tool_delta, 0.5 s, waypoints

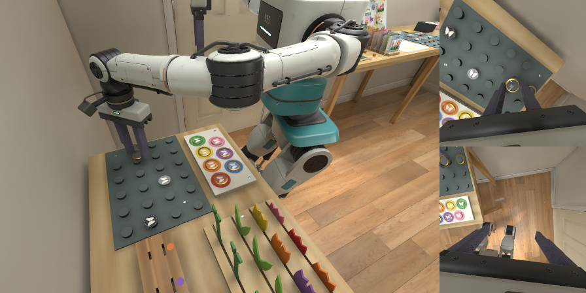R -71 255 836, 0 100 0, -14 0 99, 128. L -237 441 464, 0 100 0, -94 0 34, 40. Base. Camera 1285, 1 67 75, 100 -2 0

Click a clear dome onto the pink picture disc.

R500500500 L370345489500500500489 B500500500
